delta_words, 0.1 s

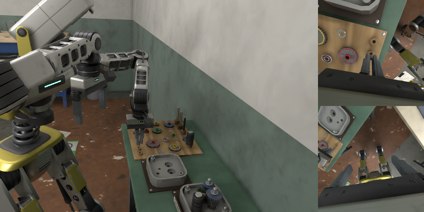R -188 333 690, 0 100 0, -37 0 -93, 110. L -55 578 932, -1 100 0, -97 -1 -22, 8. Base. Camera 621, 2 40 92, 100 -5 0

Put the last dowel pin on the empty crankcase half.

R right 0 L right 11 up 30 near 12 tipaway 0 close 8
